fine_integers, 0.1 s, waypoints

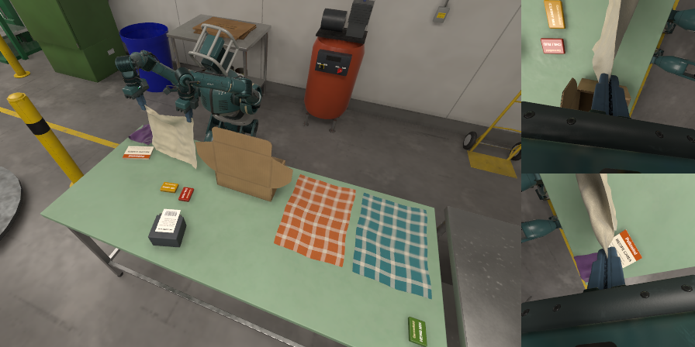R 504 -159 1145, 0 8 -100, 100 0 0, 2. L 504 93 1144, -1 -9 -100, -100 0 1, 2. Base. Camera 1314 737 1857, -64 -23 -74, -36 93 2
50450,-15910,114460,-21791,-21729,-878,179,50418,9329,114449,21639,-21731,930,181,0,0,0

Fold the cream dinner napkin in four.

53220,-15861,114535,-21759,-21830,-948,0,53211,9286,114449,21669,-21735,951,0,-1,53,0
